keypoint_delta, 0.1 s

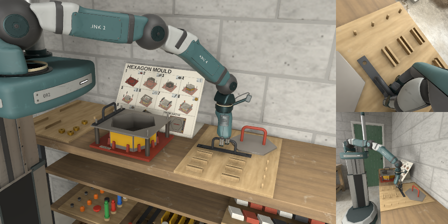R 238 496 1032, 14 80 59, -19 60 -78, 0, tips 15 44 124, 21 56 125, 4 54 125. Base. Camera 553, 1 35 94, 100 -3 0

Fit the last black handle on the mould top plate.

R500483500501498504499503497t505534480i498475487m501489494 B500500500
